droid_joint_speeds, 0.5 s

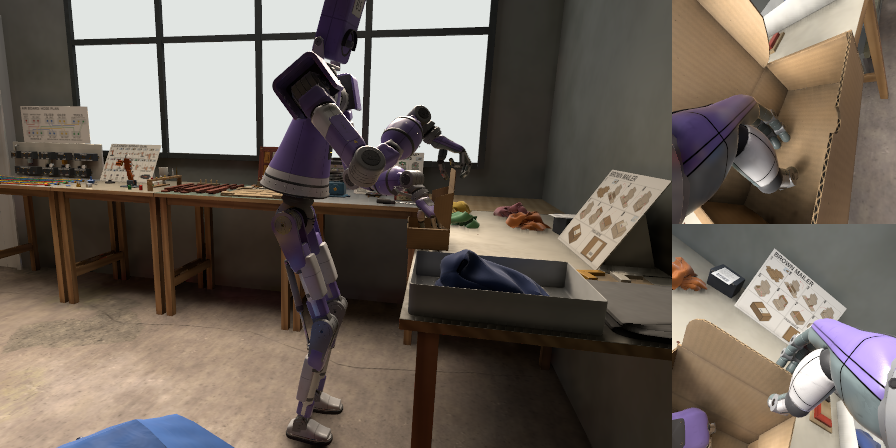R joints 50 22 -44 119 12 -97 47, 477 -59 1042, 14 0 -99, 99 4 14, 36, tips 15 21 124, 24 72 125, 6 73 125, -10 40 67. L joints 22 13 -36 98 19 -60 -10, 409 1 817, 6 3 -100, -70 71 -2, 35, tips 15 -25 123, 23 -76 125, 6 -75 125, -10 -41 62. Torso joints 522. Base. Camera 415 -1579 1165, -21 96 -20, 98 22 2

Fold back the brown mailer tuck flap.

[-0.09, 0.05, -0.05, 0.08, -0.19, 0.14, 0.05, 0.75, 0.000, 0.011, 0.000, 0.000, -0.015, 0.000, 0.000, -0.014, 0.000, 0.000, 0.000, 0.000, 0.00, 0.00, 0.00, 0.00, 0.00, 0.00, 0.00, 0.57, 0.000, 0.000, 0.000, 0.000, -0.003, 0.001, 0.000, -0.002, 0.000, 0.000, 0.001, 0.003, 0.000, 0.000, 0.000, 0.000]
